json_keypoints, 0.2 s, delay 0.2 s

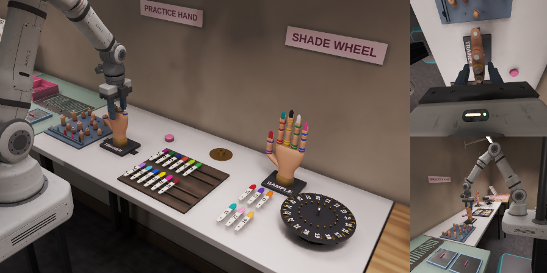R 504 67 939, 0 0 -100, 100 1 0, 43. Base. Camera -357 -896 1558, 72 49 -49, 58 -82 4
{"arm": {"points": [503.5, 67.4, 1059.0, 472.7, 66.9, 938.9, 535.2, 67.4, 939.1]}, "base": [0.0, 0.0, 0.000]}

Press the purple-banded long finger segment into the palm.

{"arm": {"points": [501.7, 81.5, 1101.1, 476.7, 77.8, 981.0, 527.8, 84.8, 981.2]}, "base": [0.2, 0.0, 0.000]}
